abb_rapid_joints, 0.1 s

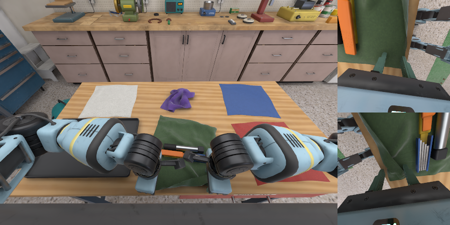R joints 82 39 -83 139 66 -100 12, 286 -138 882, 0 -2 -100, 100 -10 1, 51. L joints 90 24 -93 129 68 -93 6, 288 52 874, -1 -1 -100, -99 16 0, 39. Torso joints 451. Base. Head 0 49. Camera 165 0 1363, 66 0 -75, 0 -100 0
T_ROB_R: MoveAbsJ [81.5,39.4,-82.9,138.9,65.7,-99.9,11.6], vmax, fine, tool0;
T_ROB_R: g_MoveTo 51.2;
T_ROB_L: MoveAbsJ [90.4,23.7,-92.8,129.4,68.4,-92.7,6.3], vmax, fine, tool0;
T_ROB_L: g_MoveTo 39.0;
Set_torso [451.1];
Set_base [0.0,0.0,0.0];
Set_head [-0.1,48.7];

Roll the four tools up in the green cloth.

T_ROB_R: MoveAbsJ [81.6,39.4,-82.9,138.8,65.7,-99.9,11.6], vmax, fine, tool0;
T_ROB_L: MoveAbsJ [90.0,23.8,-93.1,128.9,67.8,-92.4,5.9], vmax, fine, tool0;
T_ROB_L: g_MoveTo 31.0;
Set_base [0.0,0.1,0.0];
